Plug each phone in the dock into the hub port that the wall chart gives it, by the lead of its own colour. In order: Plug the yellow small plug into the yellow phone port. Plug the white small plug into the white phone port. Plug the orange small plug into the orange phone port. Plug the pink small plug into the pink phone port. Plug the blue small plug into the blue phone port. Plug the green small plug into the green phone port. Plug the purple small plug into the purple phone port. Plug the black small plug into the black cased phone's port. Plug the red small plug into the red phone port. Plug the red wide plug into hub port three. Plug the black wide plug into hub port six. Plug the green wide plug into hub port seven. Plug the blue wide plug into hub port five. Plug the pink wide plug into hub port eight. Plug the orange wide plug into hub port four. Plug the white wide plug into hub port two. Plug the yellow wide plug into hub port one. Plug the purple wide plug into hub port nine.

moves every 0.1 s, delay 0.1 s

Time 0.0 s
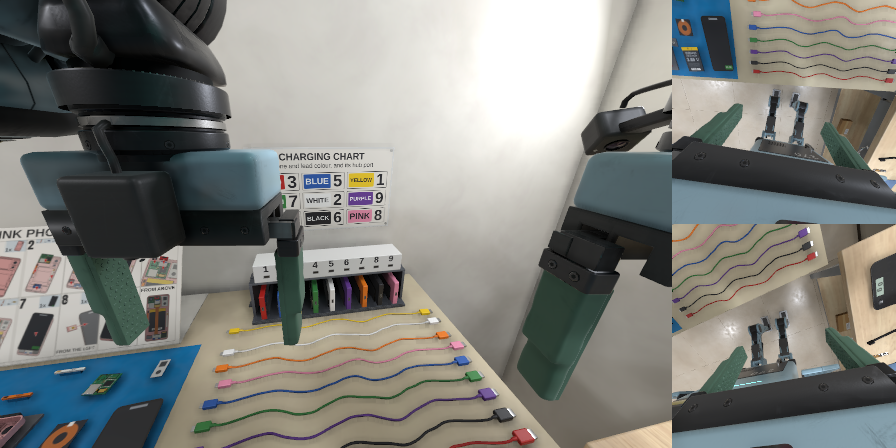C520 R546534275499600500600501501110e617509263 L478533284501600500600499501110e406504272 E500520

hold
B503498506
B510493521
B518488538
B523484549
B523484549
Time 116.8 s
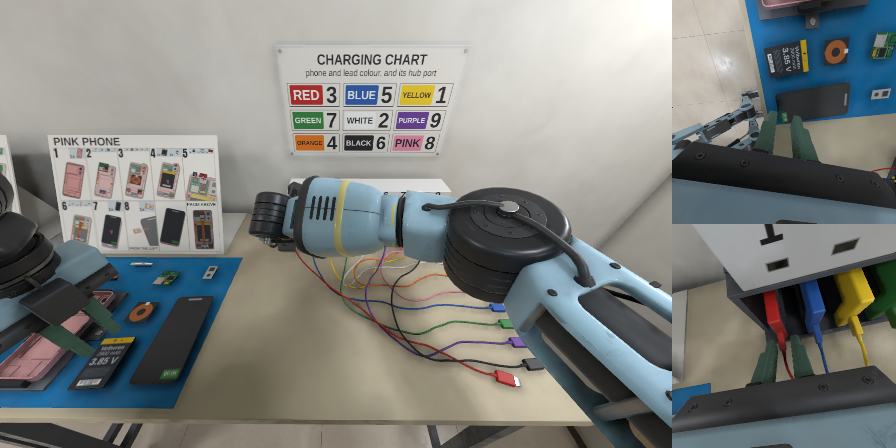C537 R474597362499577564600500502020e544541296 L421577288500600500533500594021e361532240 E500537

R500485483
R510480476500503501505
R527482473498507502500
R541486474497511504500
R549491477496513505500
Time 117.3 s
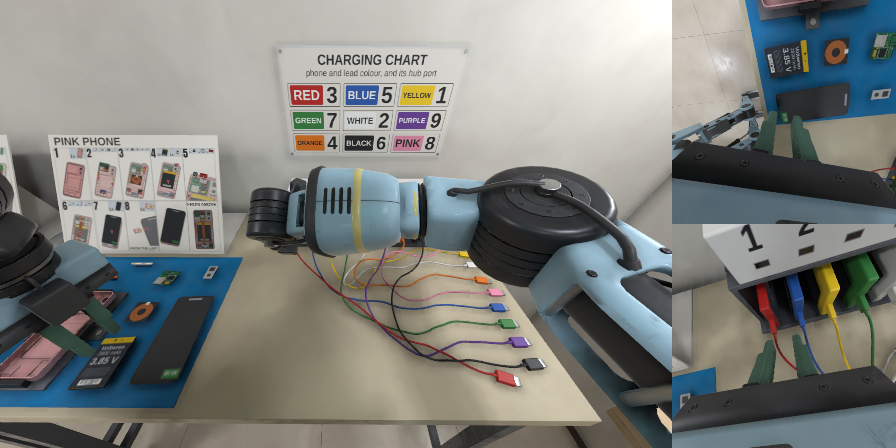C537 R479590353501577563600502497025e552535297 L421577288500600500533500594021e361533240 E500537

R551495479496514505500
R551495480496514504500
R551495479496514504500
R552495479496514505500
R553495479496514505500
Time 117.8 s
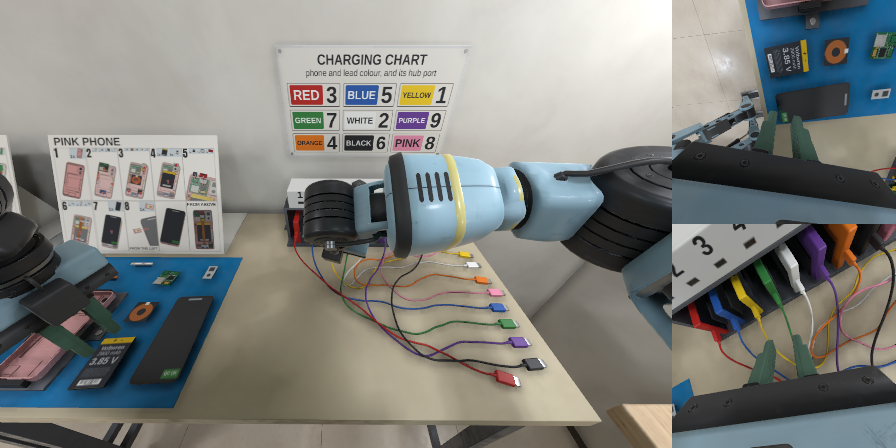C537 R506586341509582557596509472025e577530297 L421577288500600500533500594021e361533240 E500537

R552495479496514505500
R552496479495514505500
R551496479495514504500e545496479
R551495479496514504500
R551495478496514505500
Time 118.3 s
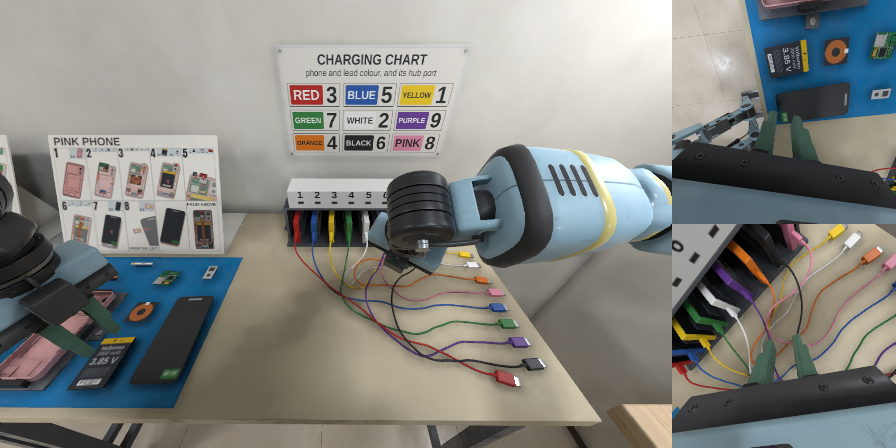C537 R534583330514587547584515448025e602529288 L421577288500600500533500594021e361532240 E500537

R552495478496514505500
R552495478495514504500
R550495479495514504500
R550495479496514505500e536505460
R550495479496513505500e534504456
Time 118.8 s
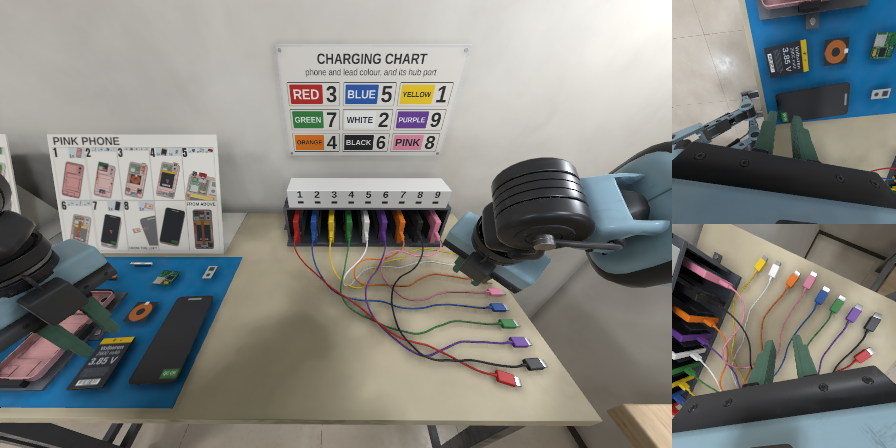C537 R562580318517592536566517427025e626531271 L421577288500600500533500594021e361532240 E500537

R550495478496513504500
R548495479496513504500 L500500500
R545495480496513504500
R537496484497511503500
R526497489498507502500
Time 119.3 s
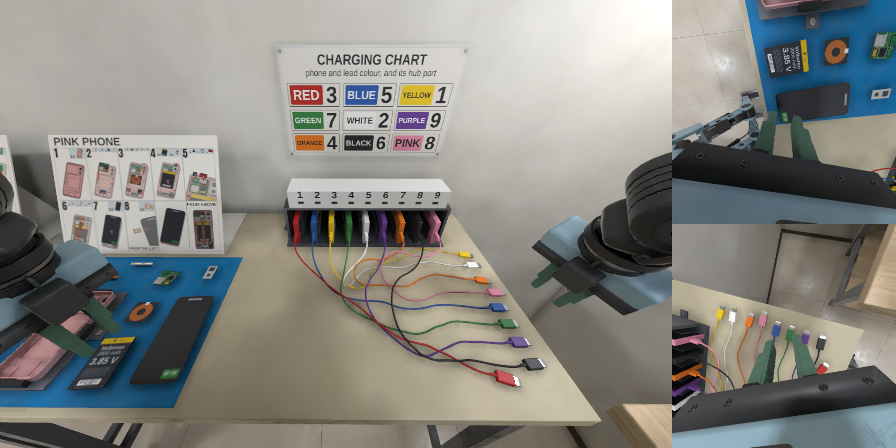C537 R589578307516595526544517412025e642536247 L421577288500600500533500594021e361532240 E500537

R515499494499504501500
R506500497
hold
hold
hold
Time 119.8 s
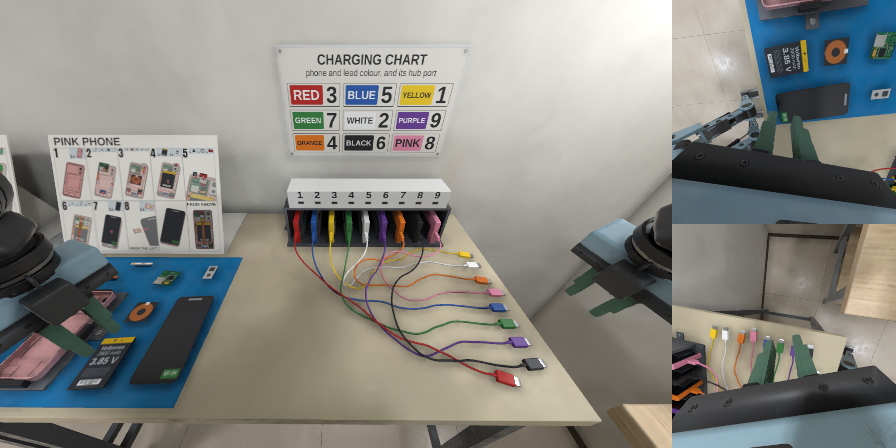C537 R597577304516596523537516409025e645539240 L421577288500600500533500594021e361532240 E500537

B500502500
B502507500
B505514500
R498499501 B507521500
B509527500
B510531501
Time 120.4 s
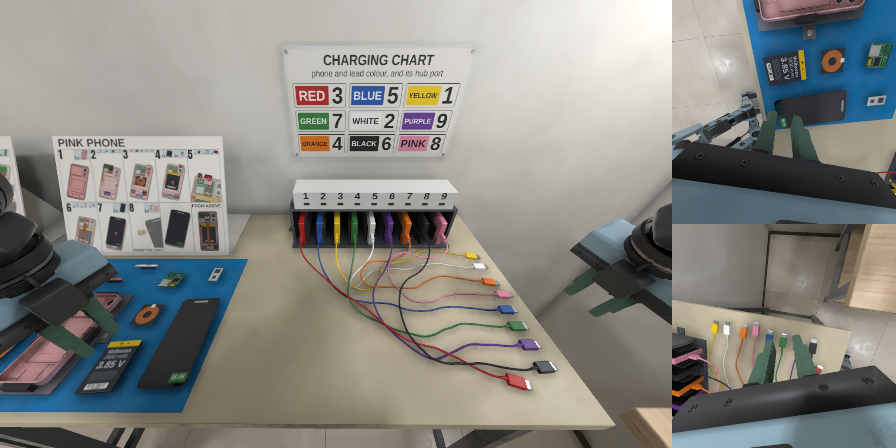C537 R597577304516596523537516409025e644539240 L421577288500600500533500594021e360532240 E500537

B510532501
B510532501
B509529500
B508525500
B506520500
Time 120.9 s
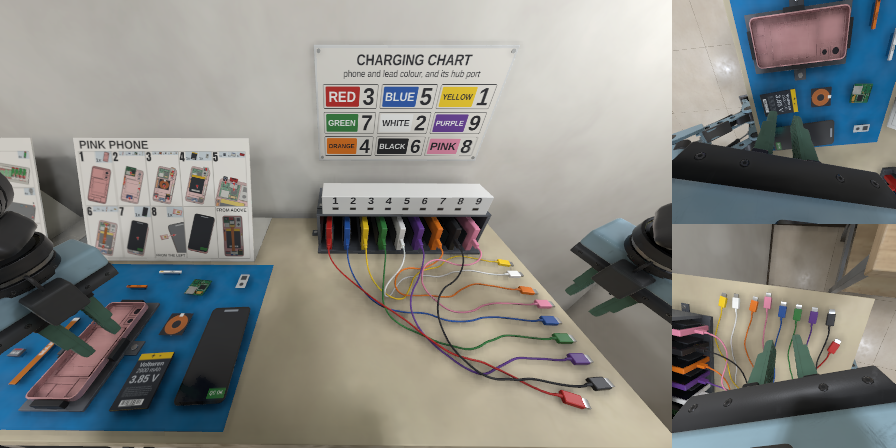C537 R597577304516596523537516409025e645538240 L421577288500600500533500594021e361532240 E500537

B504513500
hold
hold
hold
hold
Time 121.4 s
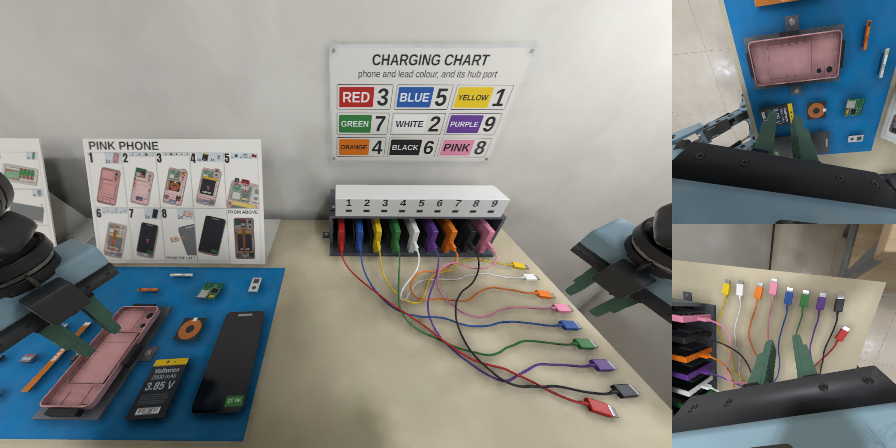C537 R597577304516596523537516408025e645538240 L421577288500600500533500594021e361532240 E500537

hold
hold
hold
hold
R500502495499504501500
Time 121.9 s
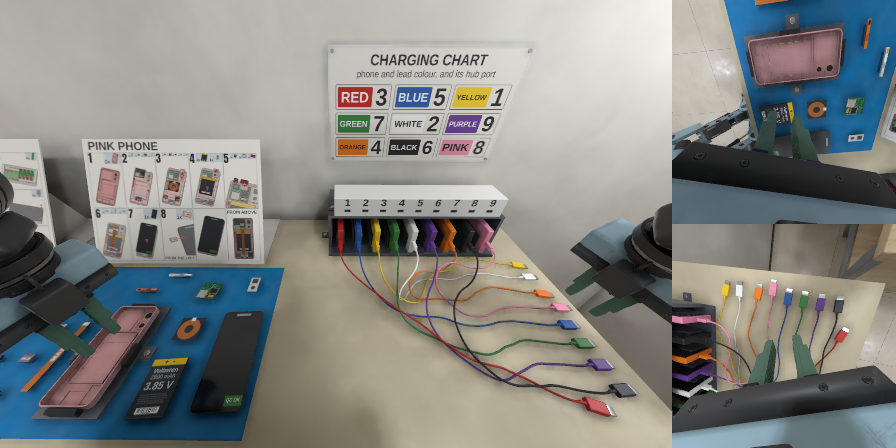C537 R597577304516596523537516409025e644538240 L421577288500600500533500594021e361532240 E500537

R500504489498509503500
R500506484497512505500
R500507480496515505500
R500507479496516505500
R500508479496516506500
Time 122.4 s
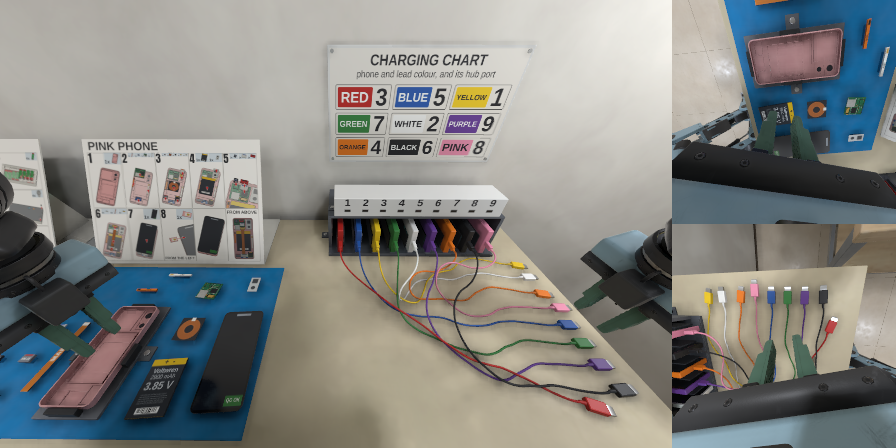C537 R597579297513598516520513403025e645540237 L421577288500600500533500594021e361532240 E500537

R500509479496516506500
R501511480496516505500
R500515479496515505500
R500520479496515506500
R500528481496513505500
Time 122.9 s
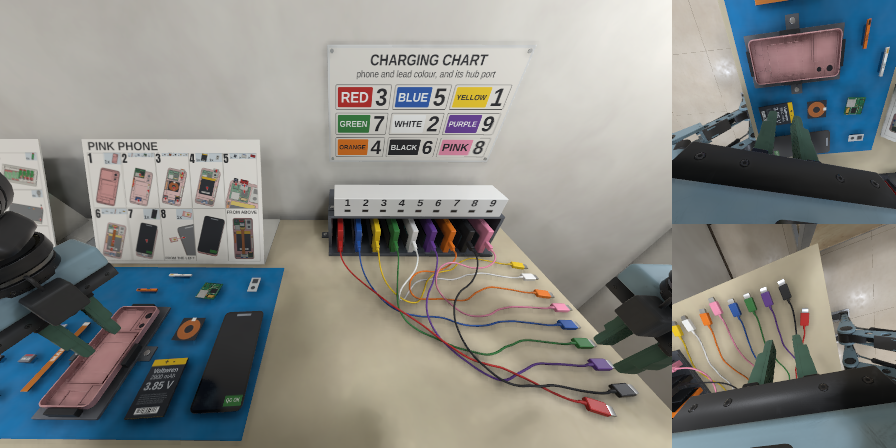C537 R597585286506600506488506401025e647543229 L421577288500600500533500594021e361532240 E500537

R500534484497510503500
R500529489498507502500
R500519494499504502500
R500509497
hold
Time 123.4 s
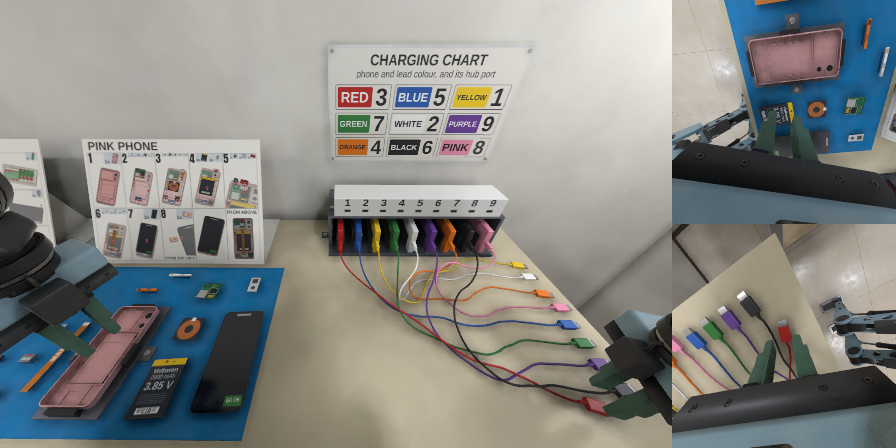C537 R597600278500600500471500404025e648547221 L421577288500600500533500594021e361532240 E500537

hold
hold
hold
R500508500
R501516499
R501517499
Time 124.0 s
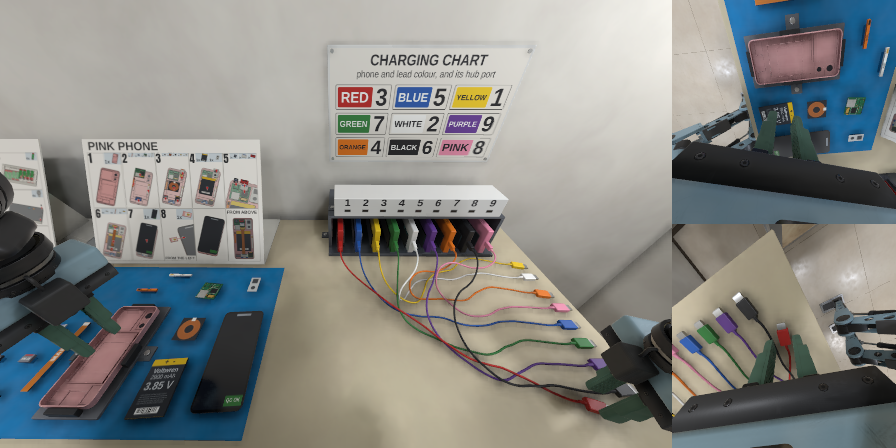C537 R597604278500600500471500404025e648547220 L421577288500600500533500594021e361532240 E500537

R500513499
R500507500
hold
R500506500499500500500
hold
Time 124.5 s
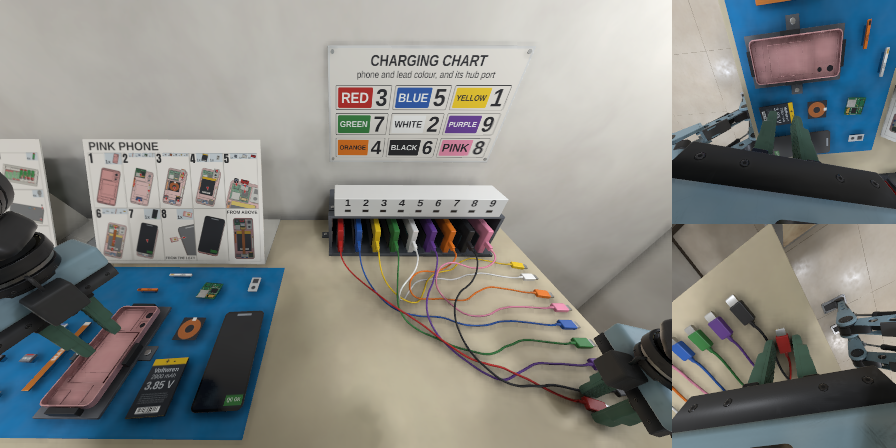C537 R598606278500600501471501404025e649547220 L421577288500600500533500594021e361532241 E500537

hold
R499503500
R498502500
R498502501
R498502500499500501475
R498502500
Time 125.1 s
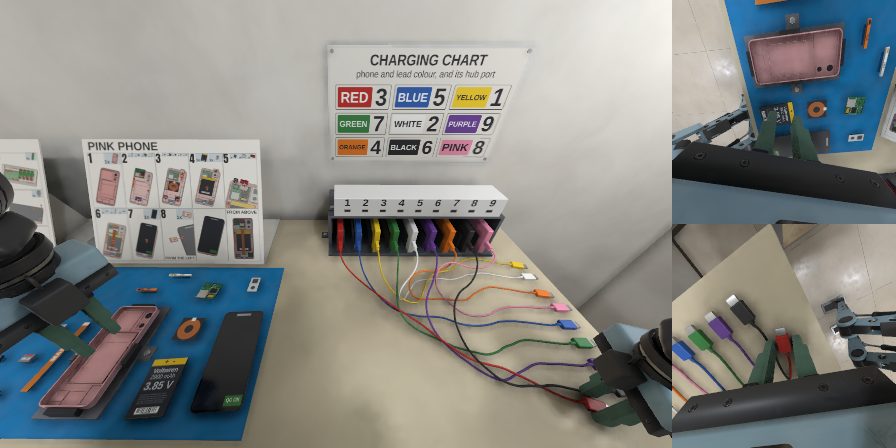C537 R597606278500600501471501404025e648547220 L421577288500600500533500594021e361532240 E500537

hold
hold
R499500499
R498488500
R497474503500498500500
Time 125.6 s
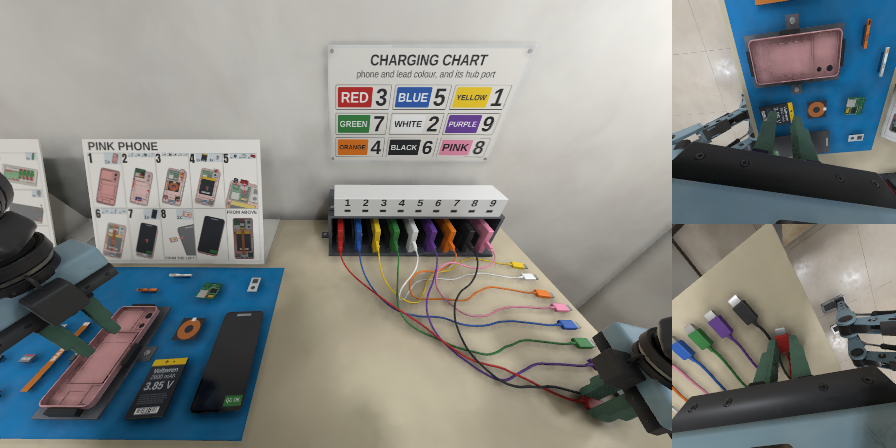C537 R597605278500600500471500404016e648547221 L421577288500600500533500594021e361532240 E500537

R491469512500491500500
R484472520500485500500
R480477525500482500500e494488539 Le500501500
R479482525500482500500e491487538
R480483525500482500500e490487536
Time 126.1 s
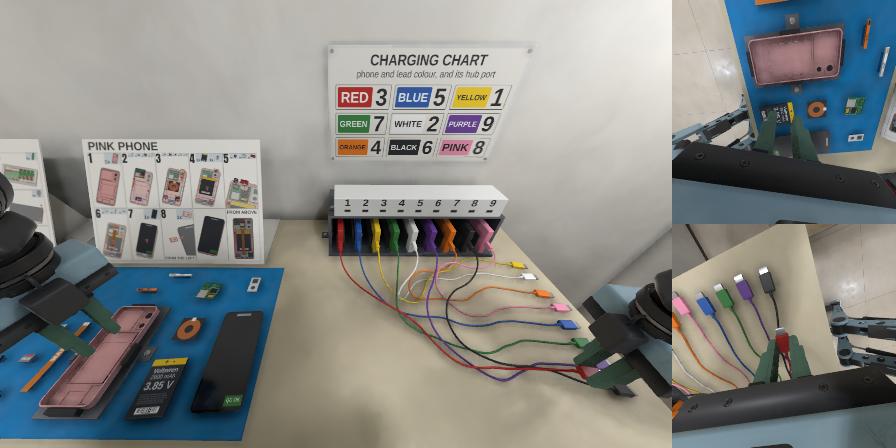C537 R591592286500600500490500400016e647544233 L421577288500600500533500594021e361533240 E500537

R481484524499481500500e489488534
R481484525500481501500e487488532
R480484525500482501500
R480484525500482500500
R480485525500482500500
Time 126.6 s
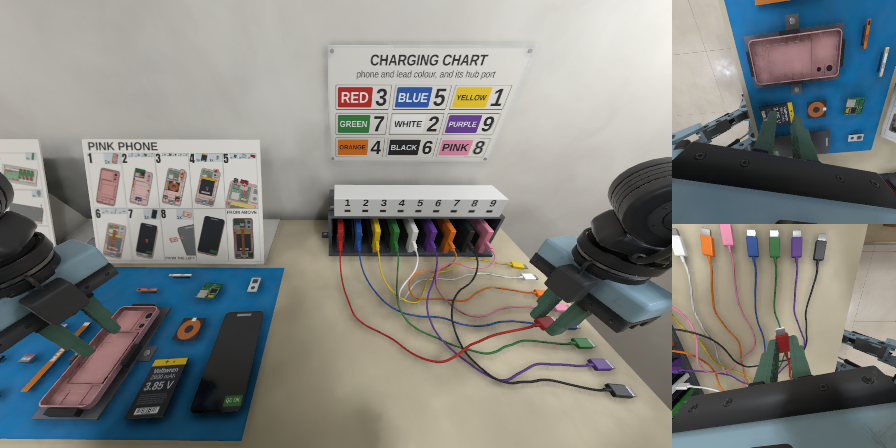C537 R580583299500600500525500403016e640537251 L421577288500600500533500594021e361533240 E500537

R480486525500482500500
R480487524500482501500
R480489524500482501500
R480490525501481500500e481490522
R480491525501481500500
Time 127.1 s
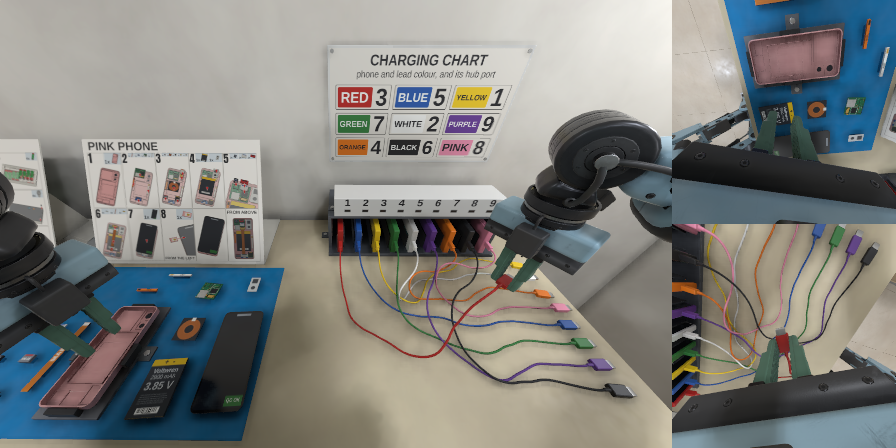C537 R569575312500600499557500418016e630532267 L421577288500600500533500594021e361533241 E500537

R481491525500482500500
R481494525500482500500
R480495525500482500500
R480496524500482500500
R480497524500482501500
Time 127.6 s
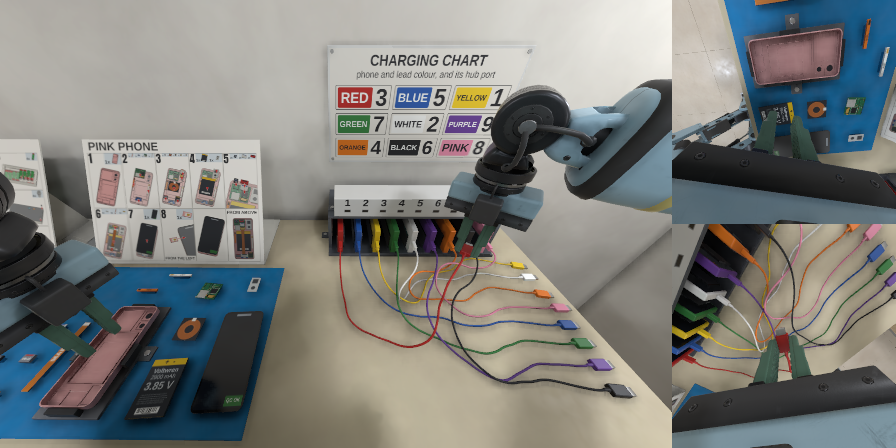C537 R557571326500600500582500443016e617529279 L421577288500600500533500594021e361533240 E500537

R481499524500482501500
R481500525501481500500
R480500525501481500500
R480500524500482500500
R481501523500483500500
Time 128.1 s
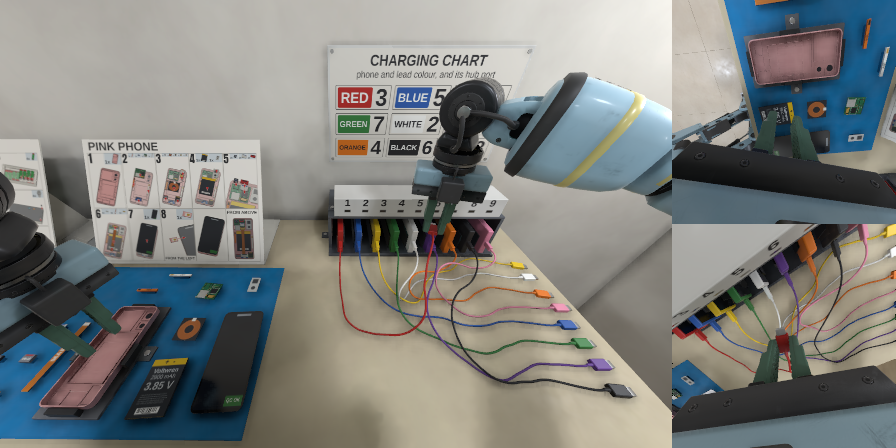C537 R547570340500600500597500475016e602529288 L421577288500600500533500594021e361533241 E500537

R483501521501484500500
R488500516501488501500
R492500510500493501500
R496500504500496500500
R499500501
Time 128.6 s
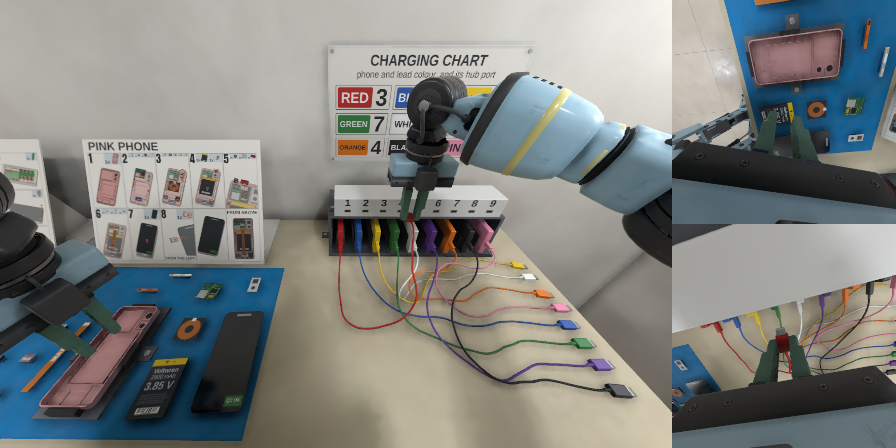C537 R539570349500600500600500500016e590529294 L421577288500600500533500594021e361533241 E500537

hold
hold
hold
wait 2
R490502501
R481505503
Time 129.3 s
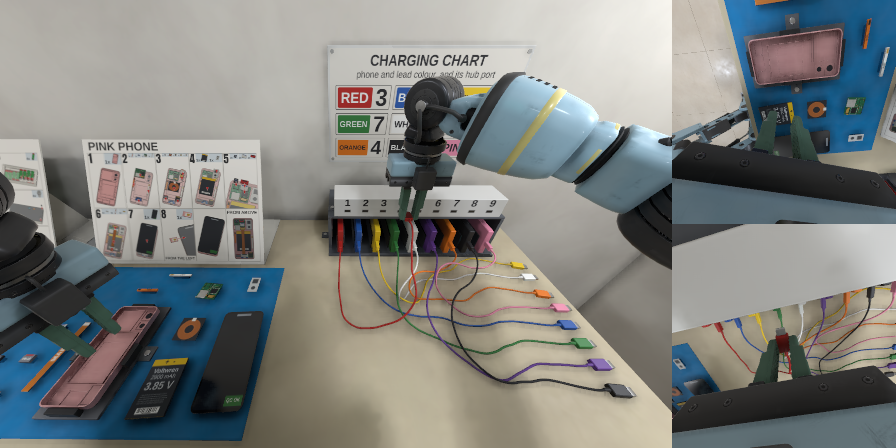C537 R538570350500600500600500501016e590529294 L421577288500600500533500594021e361533241 E500537

R478509506
R480511508
R486510510
R493507510
R497503511
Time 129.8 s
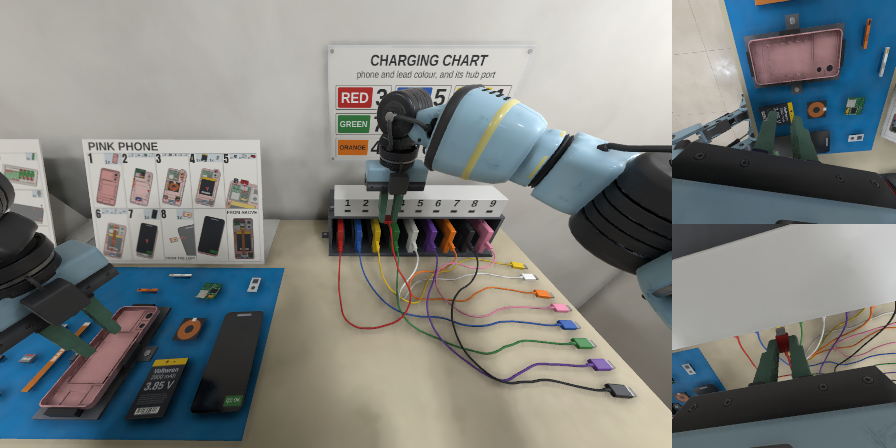C537 R528575354500600500600500501016e578532297 L421577288500600500533500594021e361533240 E500537

R499501511
R499500509
R500500509
R500501512
R500501514
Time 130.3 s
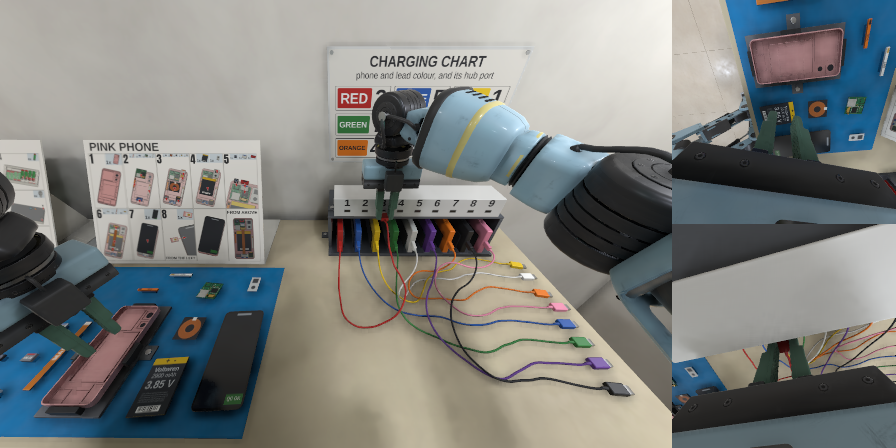C537 R527575358500600497600500501016e572532299 L421577288500600500533500594021e361533241 E500537

R500501515
hold
hold
hold
hold
R500502515
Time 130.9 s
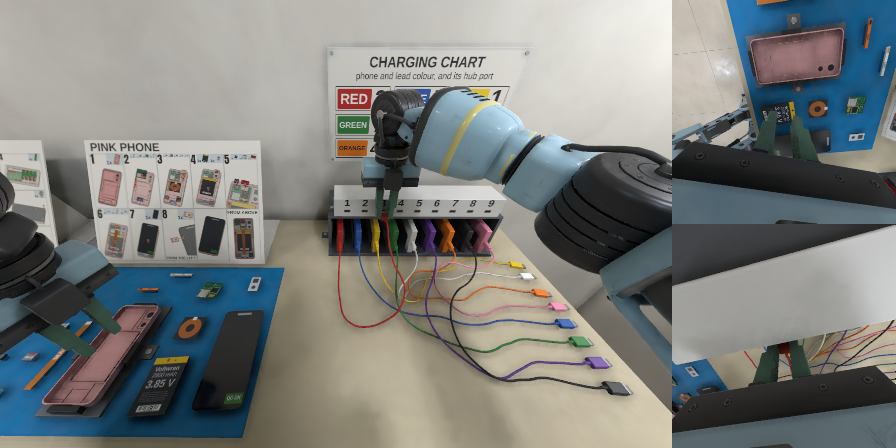C537 R527575358501600496600499501016e571532299 L421577289500600500533500594021e361533242 E500537

R500502516
hold
hold
R500503512
R500503509
